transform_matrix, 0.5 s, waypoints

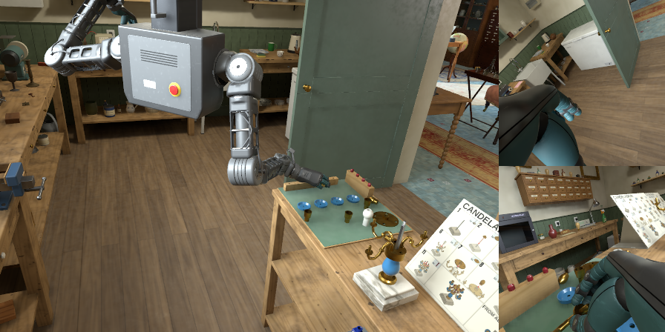R 352 -506 79, 66 -41 -63, -34 -91 23, 13, tips 14 31 124, 24 57 124, 7 61 125, -10 43 56. L 325 501 572, 0 0 -100, -100 0 0, 96, tips 15 12 123, 21 -106 124, 4 -106 125, -13 -107 122. Base. Camera -1062 -793 861, 81 37 -46, 44 -89 6
right matrix: 0.669 -0.339 0.662 0.352 -0.060 -0.912 -0.405 -0.506 0.741 0.231 -0.631 0.079; gripper: 0.013; thumb: 0.014 0.031 0.124; index: 0.024 0.057 0.124; middle: 0.007 0.061 0.125; ring: -0.010 0.043 0.056
left matrix: -0.001 -1.000 0.000 0.325 -1.000 0.001 0.001 0.501 -0.001 0.000 -1.000 0.572; gripper: 0.096; thumb: 0.015 0.012 0.123; index: 0.021 -0.106 0.124; middle: 0.004 -0.106 0.125; ring: -0.013 -0.107 0.122
base: 0.000 0.000 0.000

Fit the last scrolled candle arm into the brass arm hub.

right matrix: 0.885 -0.361 0.294 0.265 -0.194 -0.860 -0.472 -0.599 0.423 0.361 -0.831 0.122; gripper: 0.000; thumb: 0.017 0.049 0.118; index: 0.023 0.052 0.123; middle: 0.006 0.051 0.121
left matrix: 0.000 -1.000 0.000 0.325 -1.000 0.000 0.001 0.501 -0.001 0.000 -1.000 0.572
